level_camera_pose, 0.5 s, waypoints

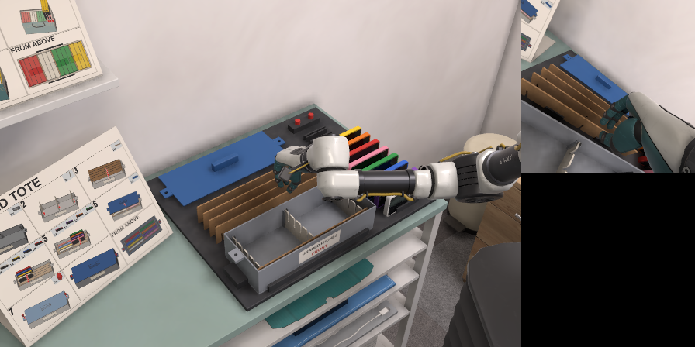R 54 984 1059, -7 99 11, -57 -13 81, 9, tips 15 35 124, 23 59 126, 6 59 125, -10 40 63, -21 39 56. Base. Camera 1106, -1 67 75, 100 1 0
R513746515493599511443487581009t500500500i500500500m500500500r500500500l500500500 B500500500

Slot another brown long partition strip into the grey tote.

R498752537494599509443489582009t500499500i500499500r500499502l500499503
